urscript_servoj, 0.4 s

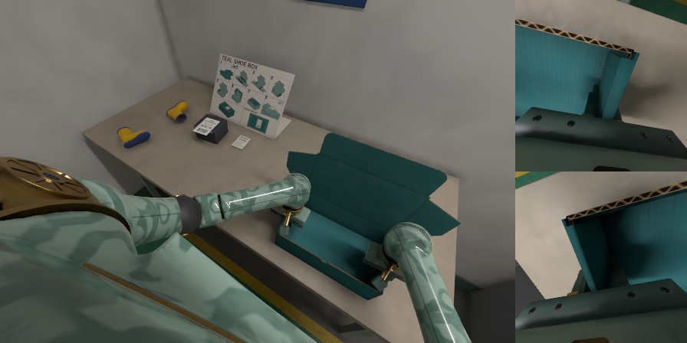R joints 26 9 -36 80 54 -120 70, 431 -154 807, 1 -13 -99, -4 99 -13, 29. L joints 28 18 -45 84 64 -110 78, 414 144 803, 0 0 -100, -5 100 0, 9. Torso joints 423. Base. Head 35 50. Camera 101 45 1456, 53 37 -76, 57 -82 0
servoj([0.4464, 0.1575, -0.6207, 1.3930, 0.9349, -2.0861, 1.2262]) # right
rq_move(187) # right
servoj([0.4808, 0.3083, -0.7865, 1.4740, 1.1247, -1.9243, 1.3675]) # left
rq_move(234) # left
set_torso([0.423])
set_base([0.000, 0.000, 0.0000])
set_head([0.6110, 0.8713])

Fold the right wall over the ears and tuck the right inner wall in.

servoj([0.4609, 0.1561, -0.6534, 1.3164, 0.8826, -2.0180, 1.1942]) # right
rq_move(189) # right
servoj([0.4821, 0.3020, -0.7893, 1.4486, 1.1185, -1.9041, 1.3504]) # left
rq_move(240) # left
set_torso([0.422])
